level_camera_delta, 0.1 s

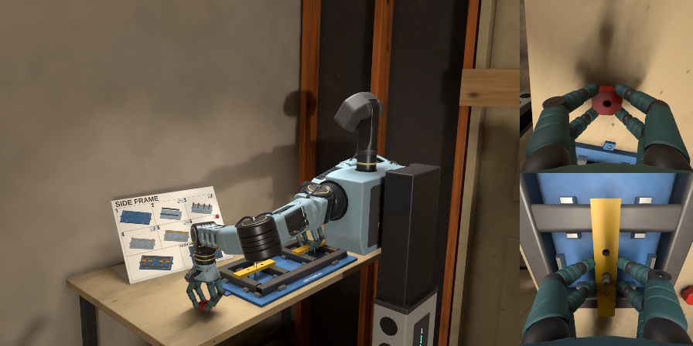R 198 622 1723, 1 100 1, -73 0 68, 26, tips 18 -21 131, 19 21 131, -19 21 131, -19 -21 131. L -158 653 1289, 0 100 0, -88 0 47, 20, tips 20 18 130, 19 -18 130, -19 -17 130, -19 19 130. Base. Camera 1531, 0 19 98, 100 -1 0

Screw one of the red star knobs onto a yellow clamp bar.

R500498500500500500507t500495500i500504500m500504500r500495500 L516485523500489500485t499479491i500534480m500534481r500465480 B500500500
